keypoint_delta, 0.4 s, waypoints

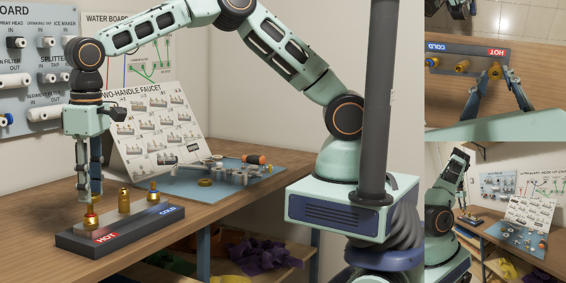R -252 340 1076, 0 100 0, -24 0 -97, 40. Base. Camera 467, 0 21 98, 100 -1 0

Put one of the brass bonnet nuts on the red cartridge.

R499505500497500491501500510 B500500500
